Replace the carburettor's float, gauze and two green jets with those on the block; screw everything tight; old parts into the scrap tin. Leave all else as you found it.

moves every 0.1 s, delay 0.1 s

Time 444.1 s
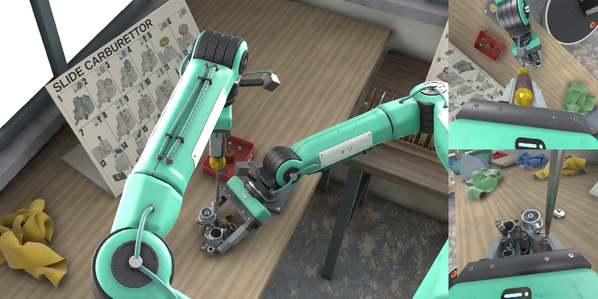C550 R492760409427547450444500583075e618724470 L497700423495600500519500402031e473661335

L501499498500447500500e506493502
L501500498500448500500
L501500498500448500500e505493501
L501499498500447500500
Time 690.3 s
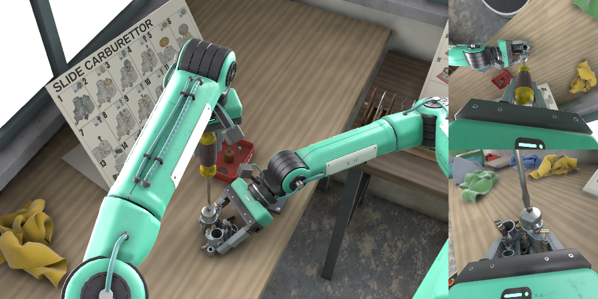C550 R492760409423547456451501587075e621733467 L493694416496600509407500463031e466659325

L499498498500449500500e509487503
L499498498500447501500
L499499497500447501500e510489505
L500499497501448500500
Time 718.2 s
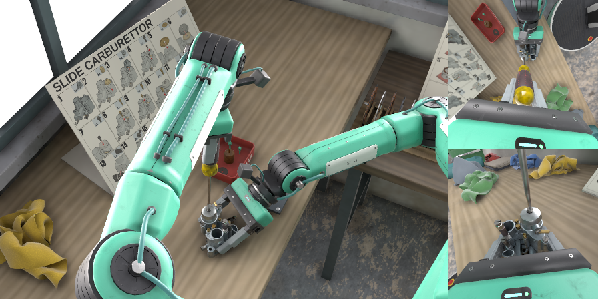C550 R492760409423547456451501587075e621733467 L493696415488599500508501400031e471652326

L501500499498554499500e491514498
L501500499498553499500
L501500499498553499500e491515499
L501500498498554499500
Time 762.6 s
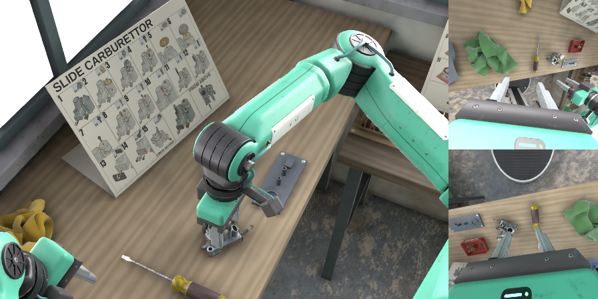C550 R501714383500600500454500411052e562676452 L448686339523593529557463573060e457664237

hold
hold
hold
hold
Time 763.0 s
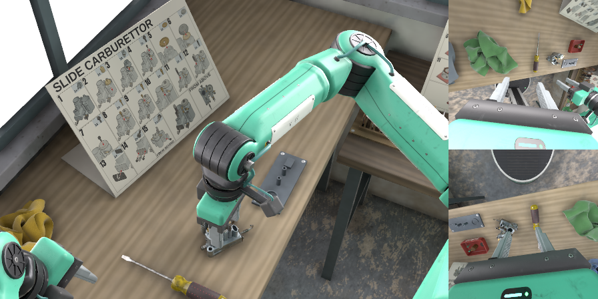C550 R501714383500600500454500411052e562676452 L449686339523593529557463573060e457664237

hold
hold
hold
hold
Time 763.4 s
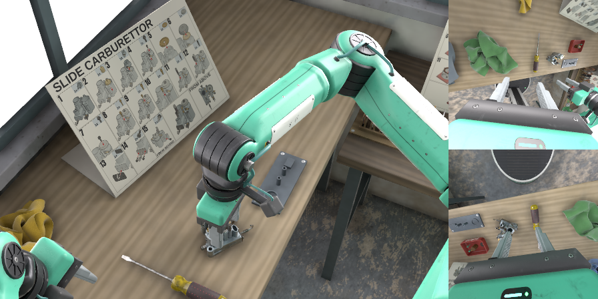C550 R501714383500600500454500411052e562676452 L449686339523593529557463573060e457664237

done
